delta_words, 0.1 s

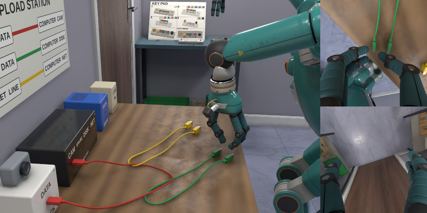R 285 175 1644, 0 100 0, -40 0 -92, 126, tips 0 -75 146, 12 74 147, -12 74 147. L 180 407 766, 17 98 6, -70 8 71, 17, tips 0 17 145, 12 -17 146, -12 -17 146. Base. Camera 474, 0 38 93, 100 -1 0

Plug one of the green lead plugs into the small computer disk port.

R right 0 L right 2 down 26 near 1 tipleft 1 close 5t500498499i500502500m500502500
